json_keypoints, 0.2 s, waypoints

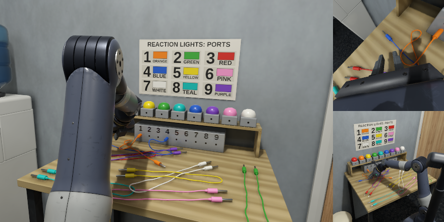R 584 233 885, 39 55 -74, 82 -57 1, 26. Base. Camera -175 -219 1175, 94 28 -20, 29 -96 3
{"arm": {"points": [536.6, 167.3, 973.5, 564.7, 246.0, 884.3, 602.7, 219.4, 884.8]}, "base": [0.0, 0.0, 0.000]}

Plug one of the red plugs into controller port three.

{"arm": {"points": [525.1, 171.1, 970.7, 531.1, 254.8, 881.8, 574.7, 238.9, 881.9]}, "base": [0.2, 0.0, 0.000]}
